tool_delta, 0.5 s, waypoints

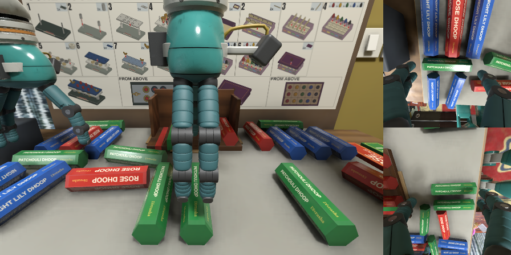R 3 103 197, 0 100 4, 0 4 -100, 120, tips 0 -69 146, 12 68 147, -12 68 147. L -259 121 274, 0 100 0, 100 0 1, 120, tips 0 69 146, 12 -68 147, -12 -68 147. Base. Head 0 21. Camera 194, 0 35 94, 100 0 0

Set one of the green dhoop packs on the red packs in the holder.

R503515516496500500499t500500500i500499500m500500500 L500500500500500500499t500500500i500501500m500501500 B500500500 E500499
